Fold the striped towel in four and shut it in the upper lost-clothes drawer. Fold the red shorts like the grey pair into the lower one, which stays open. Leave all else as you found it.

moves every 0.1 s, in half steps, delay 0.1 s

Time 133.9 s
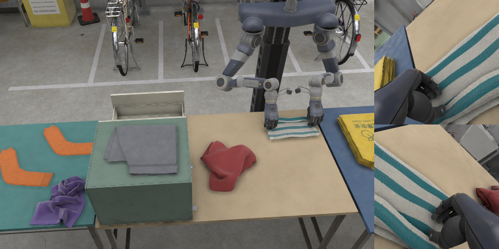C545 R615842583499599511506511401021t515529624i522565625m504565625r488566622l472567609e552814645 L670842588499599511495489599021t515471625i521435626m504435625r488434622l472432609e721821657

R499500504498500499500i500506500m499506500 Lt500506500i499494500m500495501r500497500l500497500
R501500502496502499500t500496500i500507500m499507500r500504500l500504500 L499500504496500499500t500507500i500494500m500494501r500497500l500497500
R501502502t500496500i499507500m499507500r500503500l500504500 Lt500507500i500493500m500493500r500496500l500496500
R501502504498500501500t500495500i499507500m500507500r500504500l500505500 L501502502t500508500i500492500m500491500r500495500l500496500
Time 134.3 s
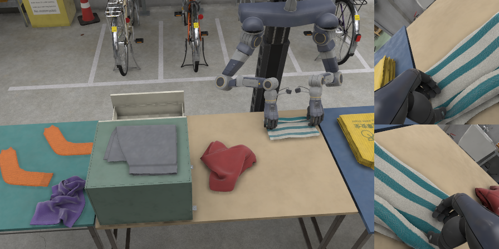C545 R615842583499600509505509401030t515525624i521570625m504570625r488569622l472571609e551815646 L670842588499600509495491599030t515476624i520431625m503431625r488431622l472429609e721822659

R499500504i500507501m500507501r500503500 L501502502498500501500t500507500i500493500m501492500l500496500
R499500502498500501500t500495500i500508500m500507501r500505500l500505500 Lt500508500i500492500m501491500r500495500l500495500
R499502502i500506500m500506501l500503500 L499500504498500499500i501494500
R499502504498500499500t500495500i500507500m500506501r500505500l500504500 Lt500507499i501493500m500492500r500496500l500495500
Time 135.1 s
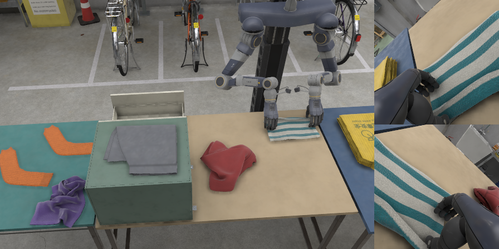C545 R615842584499600506506506400051t515516624i521582625m504582625r488579622l472581609e551815648 L670842589499600506495494600058t515490623i521417625m504417625r488422622l472419609e720823661

R499502504498500501500i500504500 L499502504498500501500t500495500m500501500r500501500l500501500
Rt500495500i500505500m500506500r500504500l501503500 Lt500501500i500501500m499500500r500496500l500496500
Rt500496500r500503500l500503500 Lt500507500i500498500m500499500r500493500l500493500
R499502502t500493500i500505500m499506500r500505500l501502500 L499502504500500500500r500493500l500493500
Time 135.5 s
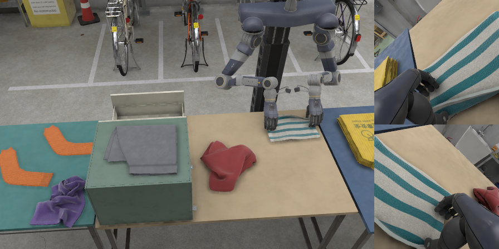C545 R615842585499600505506505400059t515512624i521586625m505586625r487583622l472585609e551815649 L670842589499600505495495600052t515484624i521417625m504416625r488421622l472419610e720823663

R499502504500500500500t500494500m499504501r500503500 Lt500507500i500496500m500496500r500494500l500495500
Rt500494500i500506500m499506501r500505500l500502500 Li500496500r500497500
Rt500497500r500503500 L501500502t500505500i500493500m500494500r500496500l500497499
R501502502500500500500m500503500l500502500 L501500502499500498500i500494500m500494500r500497500
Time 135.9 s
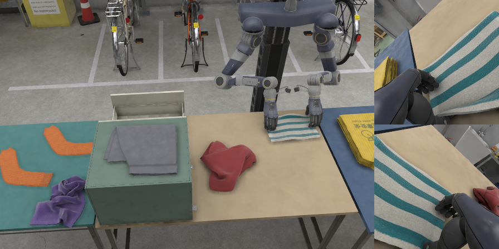C545 R615842585499600504506504400071t515505624i521591625m504591625r487588622l473588609e551816649 L670842589499600505495495600063t515493624i521414625m504414625r488413622l472411609e720823663

Rl500503499 Li500495500m500494500l500497499
Ri501500500m500500501 Lm500496501
Ri501499500m500499501
Lm500499501
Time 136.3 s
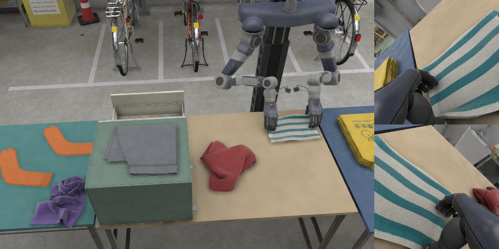C545 R615842585499600504506504400074t515504624i521593625m504593625r487590622l473591609e551816650 L670842590500600504495496600072t515496624i521408625m504408625r488410622l472409609e720823663

R501500502i500498500m500498500 L501500504i499500500
R499492504i500498500 L501494510498498501500i500501500m500501500
R498482507499500498500i500498500m500498500 L500488521
R494470508498500499500i500498500m500498500 L499484540496500501500i500502500m500502500e501504527
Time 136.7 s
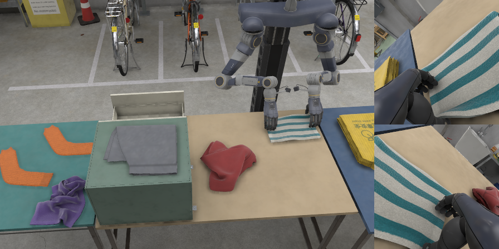C545 R615841585499600504506504400073t515504624i521591625m504591626r487590622l472592608e551816649 L670841591500600504494496600073t515496624i521408625m504408626r488410622l472408608e719823664

R490458509496500499500 L499480550494502500500i500502500m500502500e512500534
R484452511494500500500 L508470535496510499500e520494519
R477452508491500498500 L514462515498518501500
R473454507491500498500e479488506 L521456502500522500500
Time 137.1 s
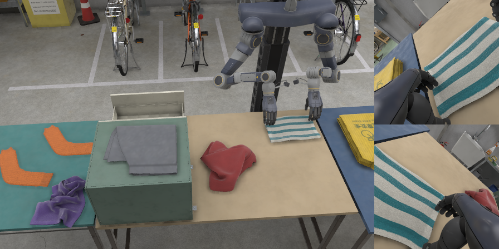C545 R612832587500600500506500400071t515504624i521590625m504590626r487590622l472592608e549815649 L671835598500600500499500600071t515496624i521410625m504410626r488410622l472408608e722823670

R469454507490500501500e475486507 L529452500500524500500
R465454508490500501500 L532456502500524500500
R463454508489500499500 L532462502500524500500i500501500m500501500
R458458507489500499500 L527470501500524500500
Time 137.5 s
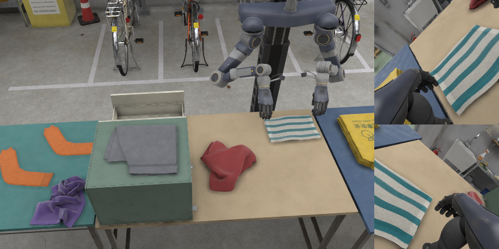C545 R605822588501600492506492400071t515504624i521589625m504590626r487590622l472592608e544812652 L677826598500600500517500599070t515496624i521410625m504410626r488410622l472408608e727820668

R456462506490500501500 L527476499500524500500t500499501i500501500r500501500l500501500
R457464504492500500500 L527482499500524500500
R457468502489500499500t500501500i500499500r500498500l500498501 L526484497500524500500i500501500m500501500
R454470500487500499500t501509500i500495500m500498499 L526484495500524500500t500499500
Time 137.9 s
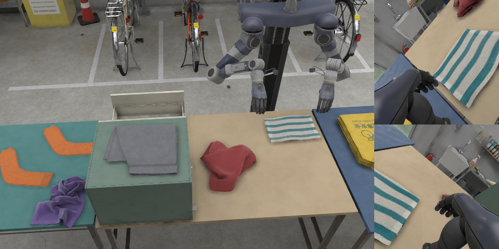C545 R595813588501599485506485401071t515504624i521589625m504590626r487590622l472592608e539810659 L683821597500600500535500594069t515495625i521411625m504411626r488411622l472410609e734816667

R454472500487500499500t500504500i500496500m500497499r500497500l500497501e483490550 L526484495500524500500t500499500i500501500m500502500r500501500l500501500
R454474500487500499500t500510500i500494500e486490554 L525484493500524500500t500493500i500505501
R454474500485500500500t501520498i500488500m500493500r500497500l500497500e493492558 L526484491500524500500t500499500i500501500r500501500
R454474498485500500500t500502500i500498500m500499500e498494559 L526486491500524500500t500493500i500505500m500502500
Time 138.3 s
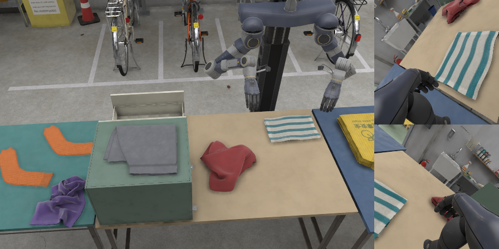C545 R585807588502597475506475403059t515512624i521584625m504587625r487587622l472589609e536808670 L688817596500600500552500585063t515492625i521414626m504413626r488412622l472411609e740812667

R451476497487500497500t500508499i500495500m500495500r500496500l500497500e499494556 L526488489500524500500t500501500i500499500m500501500r500501500l500500501
R449478497487500497500t499490501i500504500m500498500l500498500e503494555 L525488487500524500500t500502500i500499500
R451480497485500500500t500496500i500501500m500496500r500496500l500497500e511500549 L523488487500524500500t500503500i500498500r500501500l500501501
R455480496487500499500i500501500l500497500e549536526 L522490488500520500500
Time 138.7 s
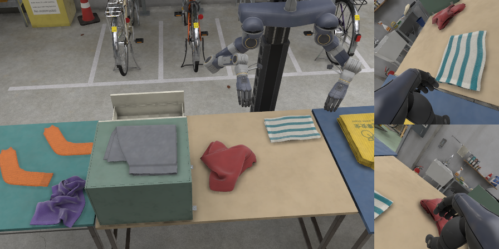C545 R575802587503594465506465407050t515517624i521580625m504582625r487583622l473585609e536807683 L694815593500600500567500574062t515492625i521414626m504414626r488413622l472410609e745807665

R459484495489500499500e598576494 L520492488500518500500
R462486496489502499500t500501500m500500501r500498500l500498500e602574480 L520494488500518500500m500501500r500501500l500501500
R455488496488502501500t500510499i500495500m500498500r500498500e574546482 L521494486500520500500t500493500i500504500m500503500
R446486494488500501500t500503500i500496500m500496500r500496500l500497500e546526487 L524492483498522501500t500500499i500501500m500501500r500501500l500501500
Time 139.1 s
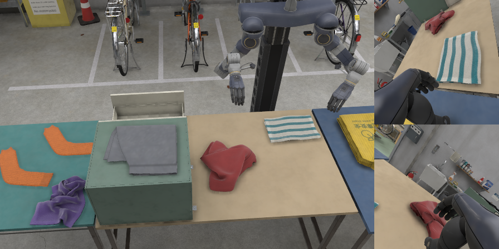C545 R565798585503590457505456410051t515514624i521580625m504581625r488580622l473582609e552818684 L698813589500600501577500564063t515492625i521414626m504414626r488413622l472412610e748803662

R442486491487500499500t501511499i500494499r500497500e531516485 L524494483500524500500t500489499i500506500m500503499r500501500
R443488491485500500500t500498501i500499500m500499500r500499500l500499500e525514485 L522496481500524500500t500502500i500499500m500500499r500501500
R448490492487500499500t500503500i500497500m500499500r500498500l500498500e519512484 L522496481500522500500i500499500
R454492492489500499500t500510498i500493499m500496499r500497500l500497500e513506486 L520496484500518500500m500499500
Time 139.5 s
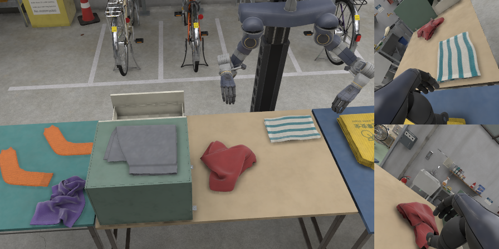C545 R553796583503585448505448415040t515521624i521575625m504577625r488577622l472580609e560823681 L703812585500600500587500549055t515487624i521417626m504416625r488414622l472413609e750799658

R465496493491500498500t500499500i500501500m500500501e507504490 L515498487500514500500
R476498496494500500500i500502500m500498500r500499500e504504493 L509500493500510500500
R488498501
R497498503
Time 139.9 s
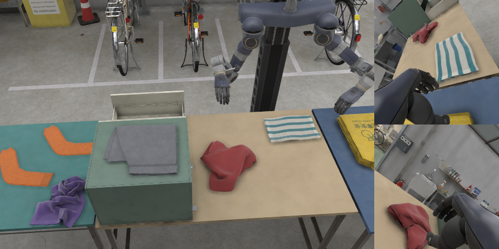C545 R546795581504582443505443418038t515522624i521574625m504576625r488575622l472577609e562824679 L706812582500600501592500540059t515490625i521416626m504416625r488414622l472413609e752796654

L501498502
Rt500499500
R501498502
R501486502e502488499 L499488502e502484501
R501470502e504470499 L499470502e502466501
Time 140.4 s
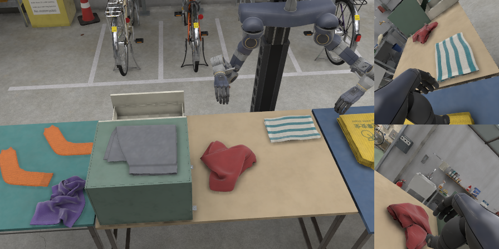C545 R546794581504582443505443418040t515520624i521575625m504574625r488575622l472577609e562824679 L706812582500600501592500540060t515490625i521416626m504416625r488414622l472413609e752796654

R499456502e498458501 L501454502e501456498
R499450502e492454500 L501450502e501456496
R501450502e491454498 L501450502e501456496
R501458502e500458500 L501458502e500458500
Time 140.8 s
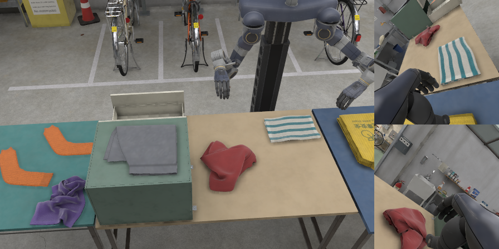C545 R546784581504582443505443418040t515519624i521575625m504574625r488575622l472577609e561816679 L706802582500600501592500540060t515490625i521416626m504416625r488414622l472413609e752787654

R499472502e515468500 L499472502e499466502
Re513484501
hold
R500500500
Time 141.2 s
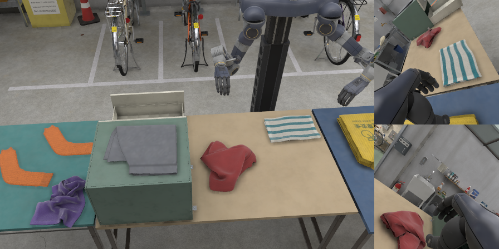C545 R546780581504582443505443418040t515519624i521575625m504574625r488575622l472577609e563809679 L706797582500600501592500540060t515490625i521416626m504416625r488414622l472413609e752780654

hold
hold
L501498502 B500499500
B500492500
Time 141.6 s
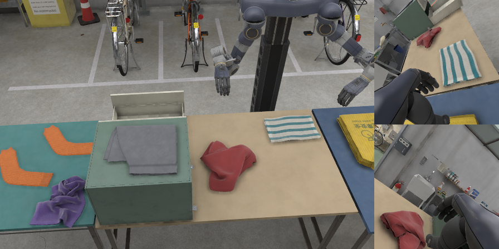C545 R546780581504582443505443418040t515519624i521575625m504574625r488575622l472577609e562809679 L706797582500600501592500540060t515490625i521416626m504416625r488414622l472413609e752781654

B500480501
B501467501
B501457501
B501449501
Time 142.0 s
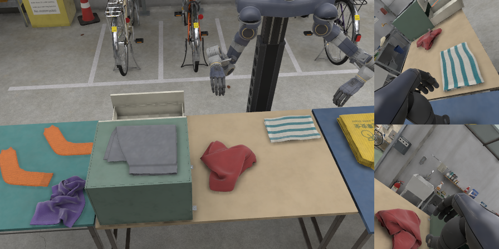C545 R537779580503582443505443418040t515519624i521575625m504574625r488575622l472577609e555809678 L697797582499600501591501540060t515490625i521416626m504416625r488414622l472413609e744780654

B501442502
B501439502
B501438502
B501440502
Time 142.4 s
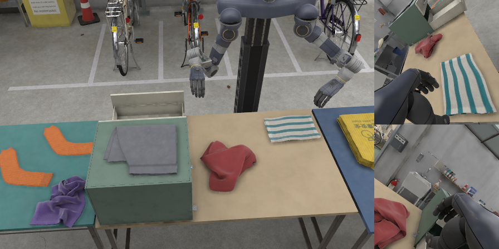C545 R511780578504582443505443418040t515519624i521575625m504574625r488575622l472577609e530809676 L671797580500600501591500541060t515490625i521416626m504416625r488414622l472413609e720780653

B501443502
B501450501
B501458501
B501469501
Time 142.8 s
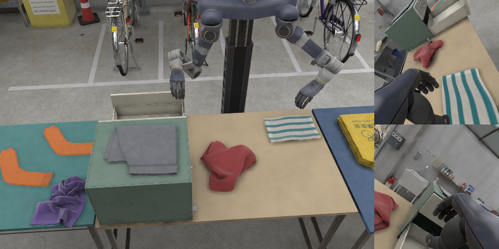C545 R485780575505582443506443418040t515519624i521575625m504574625r488575622l472577609e501809673 L645797578500600501591500541060t515490625i521416626m504416625r488414622l472413609e690780651

B501480501
hold
hold
hold
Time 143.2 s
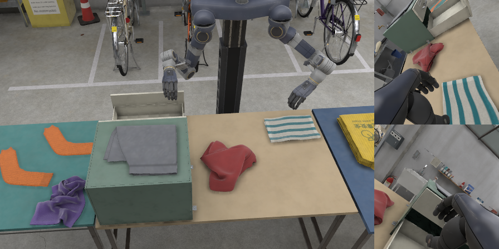C545 R480780574505582443506443418040t515519624i521575625m504574625r488575622l472577609e495809672 L640797578500600501591500541060t515490625i521416626m504416625r488414622l472413609e685780651

R501498504
hold
hold
hold
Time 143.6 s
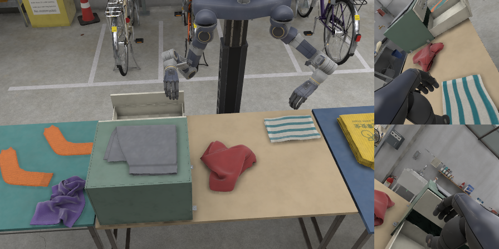C545 R481780574504582443506443418040t515519624i521575625m504574625r488575622l472577609e496809672 L641797578500600501591500541060t515490625i521416626m504416625r488414622l472413609e686780651

hold
hold
R491498496i500501500r500499500
R476496490t500505500i500498500m500499500l500499500e478492489
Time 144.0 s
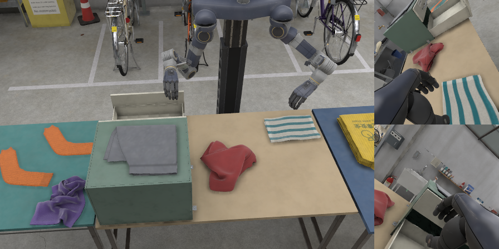C545 R481780574504582443506443418040t515519624i521575625m504574625r488575622l472577609e496809672 L641797578500600501591500541060t515490625i521416626m504416625r488414622l472413609e686780651

R464494483t500501500i500499500e472490481
R458494476502502499500t500509499i500496500m500498500r500499500l500498500e468488474
R452494470t500499500i500499500r500499500e468486465
R449494466t500508499i500497500m500498500r500498500l500498500e466482466
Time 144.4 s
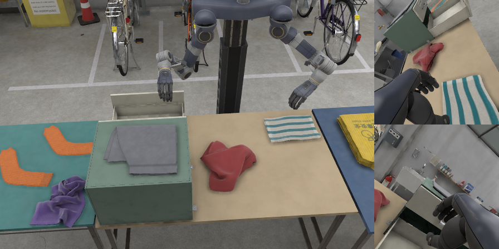C545 R473779570504583444505444417034t515524624i521572625m504573625r488574622l472575609e490807669 L641797578500600501591500541060t515490625i521416626m504416625r488414622l472413609e686781651

R449496464501500502500t500497500i500499500
R451496464501502502500t500505499i500497500r500498500l500498500
R452496463t500496501i500500501l500499500
R454498461502502499500i500501500m500501500l500499500
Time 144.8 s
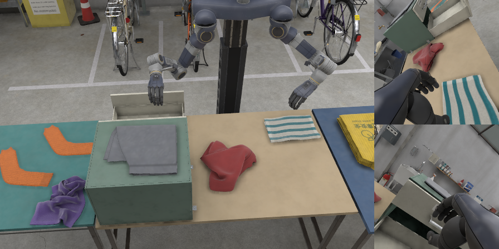C545 R461778561504583445505445417030t515526623i521570625m504572625r488572622l472573609e481802663 L641797578500600501591500541060t515490625i521416626m504416625r488414622l472413609e686780651

R458502460t500503500i500498500m500498500r500499500
R462506459501500502500t500499500i500499500m500501500r500499500l500499500
R464510460501500502500t500505499i500496500m500499500
R469514465t500498500i500501500m500499500
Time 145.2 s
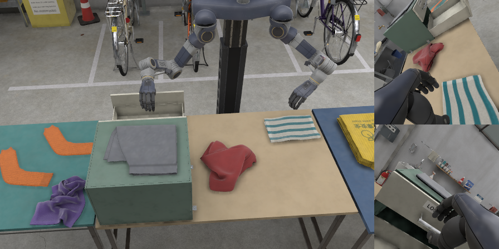C545 R452779552503584446505446416030t515526624i521569625m504571625r488571622l472573609e474797657 L641797578500600501591500541060t515490625i521416626m504416625r488414622l472413609e686780651

R478514473500502500500i500501500
R486512481
R493504491501500502500
hold
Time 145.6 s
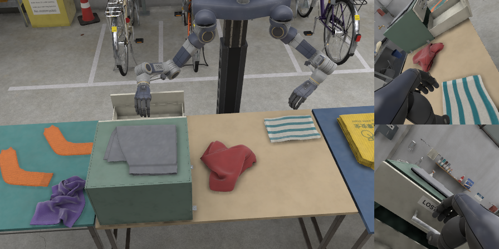C545 R447782546503585447505447415030t515525624i521570625m504570625r488570622l472572609e472794653 L641797578500600501591500541060t515490625i521416626m504416625r488414622l472413609e686780651

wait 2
R501500502
hold
R502504499
R501508496
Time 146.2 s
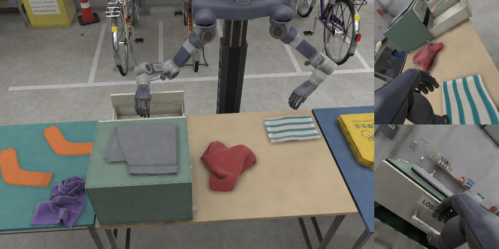C545 R447782546503585447505447415031t515525624i521570625m504570625r488570622l472572609e472794653 L641797578500600501591500541060t515490625i521416626m504416625r488414622l472413609e686780651

R502514491
R501520489
R501522487
R503522487
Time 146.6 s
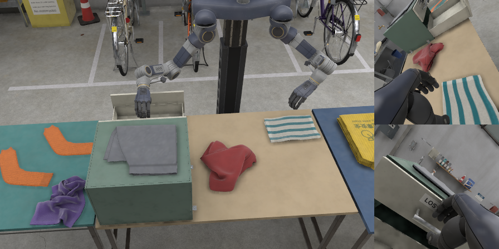C545 R447786544503585447505447415031t515525624i521570625m504570625r488570622l472572609e473794652 L641797578500600501591500541060t515490625i521416626m504416625r488414622l472413609e686780651

R503522487e501500498
R501522489499502498500
R500514492
R502510493500500500500m500501501
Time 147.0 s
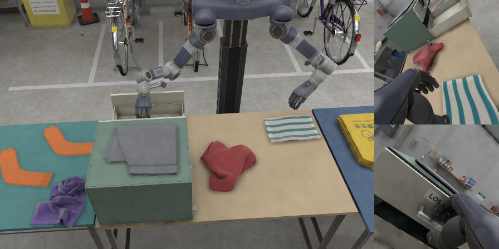C545 R447791541503585447504447415030t515525624i521570625m504569625r488570622l472572609e473795652 L641797578500600501591500541060t515490625i521416626m504416625r488414622l472413609e686780651

R501506496
Rm500504502
Rm500505502
R501502498m499506502
